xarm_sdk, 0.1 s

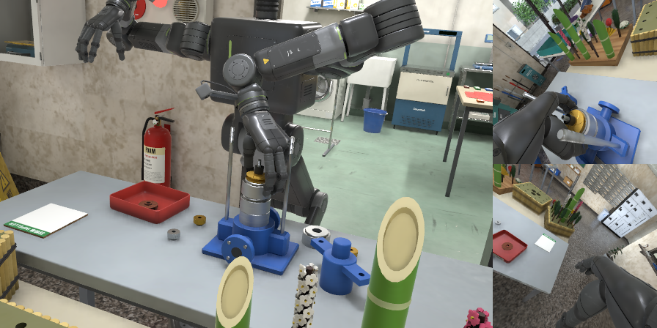R 292 -340 323, 0 0 -100, 100 0 0, 96, tips 15 -12 123, 21 106 124, 4 106 125, -13 107 122, -28 104 102. L 459 250 149, 0 0 -100, -43 -90 0, 52, tips 15 -12 124, 24 -80 125, 6 -78 125, -10 -43 56, -22 -42 51. Base. Camera 1184 612 455, -83 -45 -31, -50 86 7
right.set_servo_cartesian([291.5, -339.7, 323.1, 180.0, 0.0, 90.0])
right.set_gripper_position(850)
right.move_thumb(15.0, -12.1, 123.1)
right.move_index(21.1, 105.6, 124.2)
right.move_middle(4.0, 106.3, 125.3)
right.move_ring(-12.5, 106.7, 121.6)
right.move_little(-28.1, 104.4, 102.2)
left.set_servo_cartesian([459.3, 250.1, 149.4, 179.9, 0.2, -25.5])
left.set_gripper_position(457)
left.move_thumb(14.8, -12.4, 124.1)
left.move_index(24.2, -80.1, 125.2)
left.move_middle(6.5, -77.9, 124.9)
left.move_ring(-9.9, -43.2, 55.9)
left.move_little(-21.8, -41.7, 50.5)
base.move(0.0, 0.0, 0.0)

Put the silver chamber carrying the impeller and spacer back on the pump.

right.set_servo_cartesian([291.6, -339.9, 322.9, 180.0, -0.1, 90.0])
right.move_thumb(14.9, -12.0, 123.1)
left.set_servo_cartesian([459.6, 249.3, 148.8, 179.9, 0.2, -25.5])
left.set_gripper_position(323)
left.move_thumb(17.4, -34.2, 121.2)
left.move_index(22.8, -67.6, 123.7)
left.move_middle(6.3, -68.8, 122.5)
left.move_ring(-10.1, -43.0, 55.8)
left.move_little(-21.2, -41.3, 50.8)
base.move(0.0, 0.1, 0.0)
